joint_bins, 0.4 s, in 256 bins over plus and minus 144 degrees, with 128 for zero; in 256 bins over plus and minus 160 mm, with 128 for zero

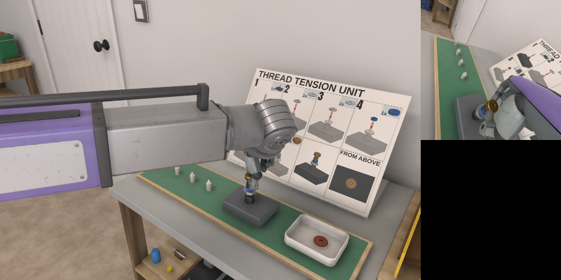R joints 22 85 151 35 -75 -76, 695 -138 98, -2 0 -100, 66 75 -1, 3, tips 17 30 104, 18 65 105, 7 32 76, -8 29 70, -16 30 60. Torso joints 651. Base. Camera 239 -523 531, 58 66 -48, 74 -67 -3

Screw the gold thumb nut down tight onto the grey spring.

122 127 77 102 147 181 0 129 127 129 128 129 129 128 128 125 128 128 125 127 129 127 128 128 128 128
